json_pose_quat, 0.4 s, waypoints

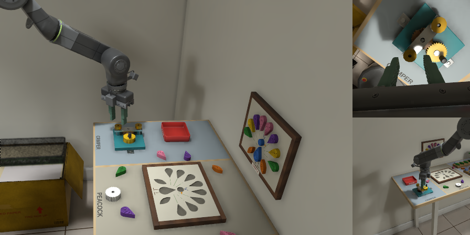R 561 337 85, 3 8 -100, 89 -46 -1, 42. Camera 771 -696 680, 0 88 -48, 99 5 10
{"arm": {"position": [0.561, 0.337, 0.085], "rotation": [0.027, -0.855, -0.518, -0.034], "gripper": 0.042}}

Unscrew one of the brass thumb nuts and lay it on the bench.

{"arm": {"position": [0.559, 0.341, 0.080], "rotation": [0.000, -0.862, -0.507, -0.001]}}
